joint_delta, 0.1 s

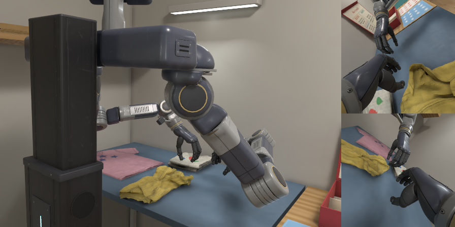R joints 43 44 -66 76 90 -62 -63, 535 -70 96, 11 36 -93, 28 88 37, 50, tips 15 14 124, 21 80 126, 4 80 125, -12 80 121, -28 82 109. L joints 39 59 -76 80 83 -67 -44, 514 78 104, 1 -3 -100, -24 97 -3, 36, tips 14 -22 124, 21 -72 125, 4 -73 125, -13 -73 122, -27 -74 109. Torso joints 582. Base. Camera -479 -601 484, 78 61 -16, 62 -78 4

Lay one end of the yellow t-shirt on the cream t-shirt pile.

R500500500500500500500501t500500500i500500500m500500500r500500500l500500500 L520495479534451533596501t500500500i500500500m500500500r500500500l500501500
